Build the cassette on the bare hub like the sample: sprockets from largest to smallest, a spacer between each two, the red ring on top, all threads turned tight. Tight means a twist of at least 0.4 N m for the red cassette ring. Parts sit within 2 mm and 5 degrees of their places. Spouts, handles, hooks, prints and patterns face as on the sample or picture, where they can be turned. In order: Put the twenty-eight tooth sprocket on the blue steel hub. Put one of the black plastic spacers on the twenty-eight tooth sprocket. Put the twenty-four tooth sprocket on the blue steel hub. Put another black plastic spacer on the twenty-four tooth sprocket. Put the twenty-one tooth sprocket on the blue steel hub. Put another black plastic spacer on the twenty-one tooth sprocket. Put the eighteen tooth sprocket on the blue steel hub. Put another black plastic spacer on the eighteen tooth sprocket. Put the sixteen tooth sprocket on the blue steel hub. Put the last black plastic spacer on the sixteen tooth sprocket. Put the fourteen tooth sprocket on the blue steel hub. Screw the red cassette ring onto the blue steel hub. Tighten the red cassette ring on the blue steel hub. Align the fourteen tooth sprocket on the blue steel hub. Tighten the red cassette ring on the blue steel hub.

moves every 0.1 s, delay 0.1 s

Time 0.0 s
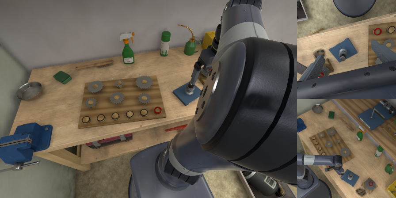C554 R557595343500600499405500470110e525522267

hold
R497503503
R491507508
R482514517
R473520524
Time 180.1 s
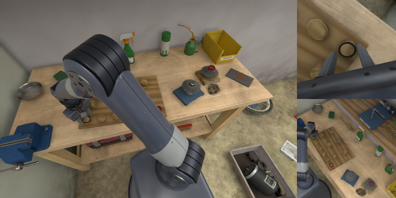C555 R419658328500600500454500411049e475543299

hold
R501504498
R500508497500500501485
R500506497
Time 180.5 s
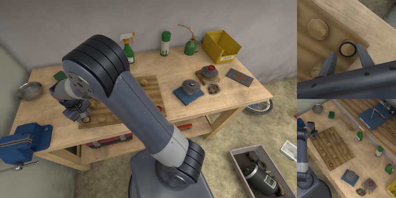C555 R419659328500600500454500411047e475544299

hold
hold
hold
hold
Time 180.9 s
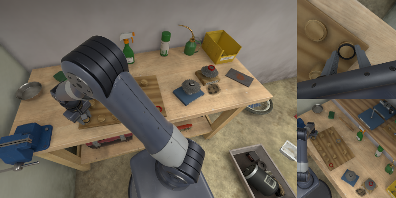C555 R418660328499600499454499411040e475544300

hold
hold
hold
hold
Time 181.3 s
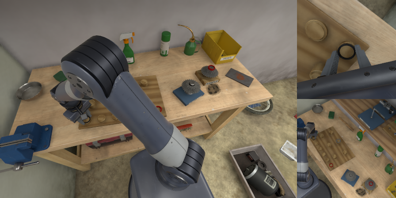C555 R418660328499600500454500411040e475544299

R500502499499500500500
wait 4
R500501499
R500501499499500501500
hold
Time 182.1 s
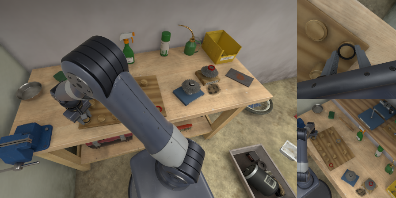C555 R418660328500600500454500411040e475544300

hold
R500501499499500500500
hold
hold
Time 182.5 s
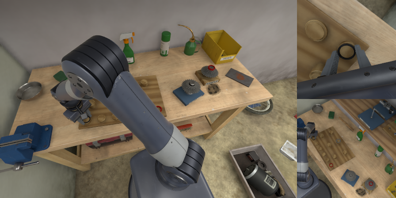C555 R418660328499600499454499411040e475544300

R500501499499500501500
hold
hold
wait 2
R500501499499499501500
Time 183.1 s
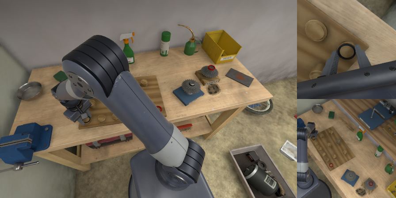C555 R418660328499600498454498411040e475544300

hold
R500501499499500500500
hold
R500501498499500501500
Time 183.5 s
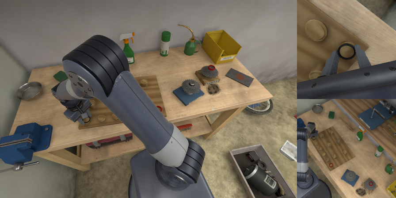C555 R418660328499600498454497411040e475544300

hold
hold
R500501499499500500500
hold
R500501499499500501500
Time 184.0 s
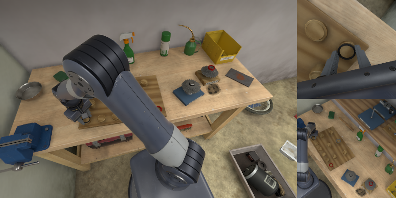C555 R418660328498600497454497411040e475544300

R500501499499500501500
hold
hold
R500501498499500501500
hold
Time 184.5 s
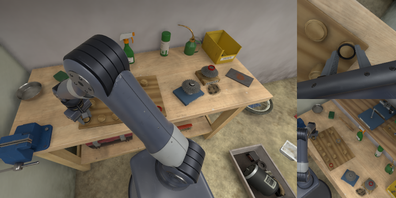C555 R418660328498600496454496411040e475544300

hold
R500500499499500500500
hold
hold
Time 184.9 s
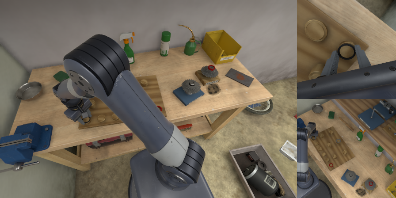C555 R418660328498600496454495411040e475544301

R500500499499500501500
hold
R500500498499500501500
hold
hold
